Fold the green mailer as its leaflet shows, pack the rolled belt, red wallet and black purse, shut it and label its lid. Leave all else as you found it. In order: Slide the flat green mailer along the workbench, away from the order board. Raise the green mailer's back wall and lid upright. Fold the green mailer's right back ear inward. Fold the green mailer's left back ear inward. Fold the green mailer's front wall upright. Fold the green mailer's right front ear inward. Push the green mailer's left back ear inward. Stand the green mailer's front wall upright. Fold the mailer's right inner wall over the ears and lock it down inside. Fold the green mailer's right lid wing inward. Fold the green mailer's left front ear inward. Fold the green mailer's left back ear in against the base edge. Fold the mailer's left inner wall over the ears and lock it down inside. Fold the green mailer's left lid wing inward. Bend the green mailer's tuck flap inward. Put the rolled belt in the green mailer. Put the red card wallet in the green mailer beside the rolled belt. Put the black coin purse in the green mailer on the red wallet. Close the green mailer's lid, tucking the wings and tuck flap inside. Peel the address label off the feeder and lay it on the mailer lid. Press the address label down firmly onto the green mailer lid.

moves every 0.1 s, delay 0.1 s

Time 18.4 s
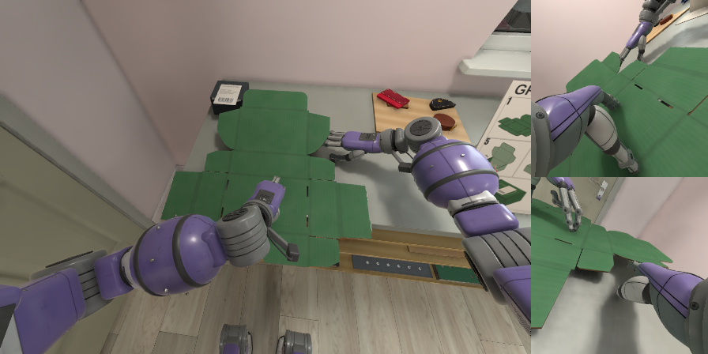C555 R556621357474596513414472542058t524575604i527643598m504653602r482645597e588574271 L505617312503599515469515406096t515512623i524394624m505392624r490460566e424591266 E505555

R486485509504491508500i500503495 L499509502489501502500
R487478502502490507500i500504493 Lm503503502
R488472497501489504500i501506491 L500509499
R489468492500488500500i503507491 Lt499498500m504505502
R489466489498488496500i504503497 Lt499497500m504505502
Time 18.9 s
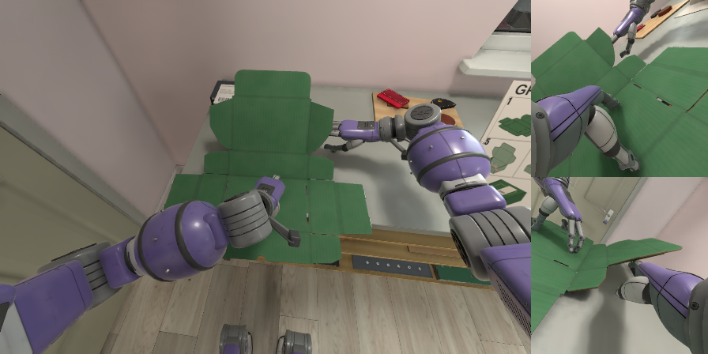C555 R549609357464593510411463525060t524574604i526646593m504653602r482645597e586571277 L505617313502600508470508405096t517511623i524394624m505391625r490460566e425590268 E505555

R490469487496489494500i504497505e509487505
R491474486494491493500i504495507 Lt499496501m504506502
R490476485493491493500i503495507 Lm504507502
R490476484494492493500i502495505 Lt499496501m504507502
R489478479495494492500i500498502 Lt499495501m503507502
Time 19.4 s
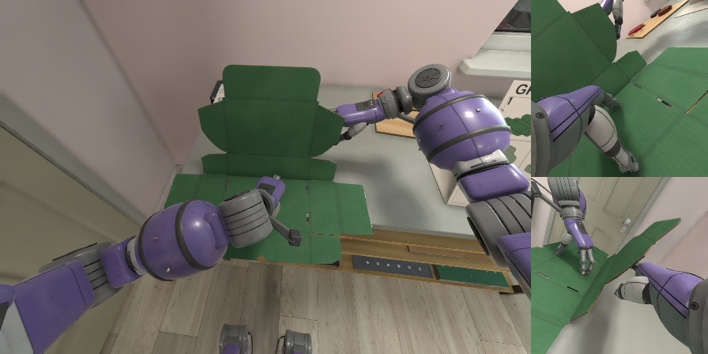C555 R544594348476597495404476512058t524574604i529640601m504653602r482645597e589564280 L505616313502600507469507405096t516512622i524394624m507392625r490460566e426590268 E505555

R488479474496496492500i498502497
R487482470497498492500i496508491 Lm502507502
R488484469498499492500i496509488 Lt499495501
R491488466500499491500i498509487 Lm501507502
R494491465502499491500t499495504i502506490
